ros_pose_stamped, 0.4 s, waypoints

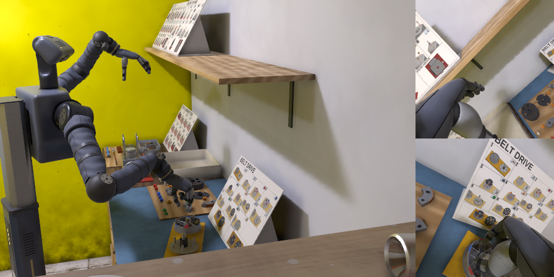R 411 -402 910, 5 3 -100, 80 -60 3, 15, tips 15 26 124, 15 68 125, 6 44 72, -10 41 65, -21 39 59. L 469 71 1373, 25 -6 -97, -85 46 -24, 96, tips 15 12 123, 21 -106 124, 4 -106 125, -13 -107 122, -28 -104 102. Camera -461 -1789 1609, 56 79 -26, 81 -58 -1
right_pose: {position: {x: 0.4108, y: -0.4022, z: 0.9096}, orientation: {x: -0.895, y: -0.446, z: -0.031, w: 0.000}}
right_gripper: {position: 0.0152}
right_thumb: {thumb_x: 0.0149, thumb_y: 0.0259, thumb_z: 0.1241}
right_index: {index_x: 0.0146, index_y: 0.0681, index_z: 0.1249}
right_middle: {middle_x: 0.0062, middle_y: 0.0441, middle_z: 0.0722}
right_ring: {ring_x: -0.0096, ring_y: 0.0408, ring_z: 0.0652}
right_little: {little_x: -0.0211, little_y: 0.0391, little_z: 0.0592}
left_pose: {position: {x: 0.4690, y: 0.0711, z: 1.3729}, orientation: {x: -0.512, y: 0.849, z: -0.088, w: 0.092}}
left_gripper: {position: 0.0960}
left_thumb: {thumb_x: 0.0151, thumb_y: 0.0120, thumb_z: 0.1231}
left_index: {index_x: 0.0211, index_y: -0.1057, index_z: 0.1242}
left_middle: {middle_x: 0.0040, middle_y: -0.1063, middle_z: 0.1253}
left_ring: {ring_x: -0.0125, ring_y: -0.1069, ring_z: 0.1216}
left_little: {little_x: -0.0282, little_y: -0.1044, little_z: 0.1022}

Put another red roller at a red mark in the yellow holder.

right_pose: {position: {x: 0.4419, y: -0.2989, z: 0.9084}, orientation: {x: -0.869, y: -0.492, z: -0.042, w: 0.008}}
right_gripper: {position: 0.0144}
right_thumb: {thumb_x: 0.0150, thumb_y: 0.0261, thumb_z: 0.1242}
right_index: {index_x: 0.0146, index_y: 0.0680, index_z: 0.1249}
right_middle: {middle_x: 0.0065, middle_y: 0.0442, middle_z: 0.0739}
right_ring: {ring_x: -0.0097, ring_y: 0.0403, ring_z: 0.0655}
right_little: {little_x: -0.0210, little_y: 0.0392, little_z: 0.0584}
left_pose: {position: {x: 0.4694, y: 0.0709, z: 1.3729}, orientation: {x: -0.512, y: 0.850, z: -0.088, w: 0.092}}
